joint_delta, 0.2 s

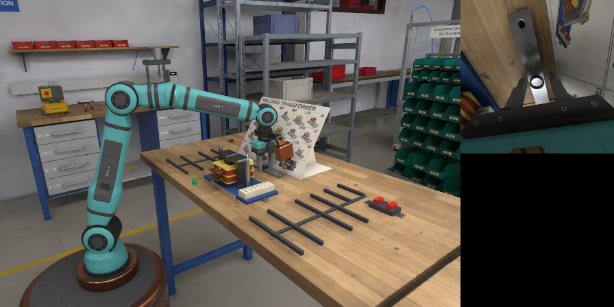R joints 42 12 93 0 76 63, 584 -477 14, 0 0 -100, 96 -27 0, 46. Base. Camera -443 -1233 495, 70 65 -31, 67 -74 -3

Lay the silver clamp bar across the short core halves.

R500500501500500500460 B500500500
